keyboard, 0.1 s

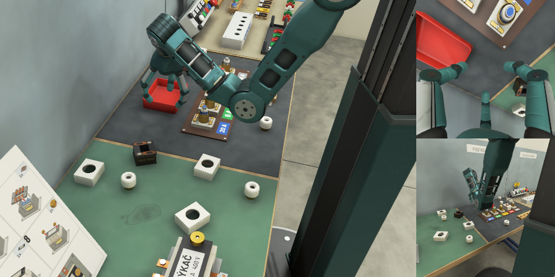R -69 649 993, -4 100 2, -16 1 -99, 77, tips 0 -47 152, 40 23 153, -41 23 152. Base. Camera 749, 5 62 78, 100 -8 0

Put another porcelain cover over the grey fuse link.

> a13 f1 s19 q3
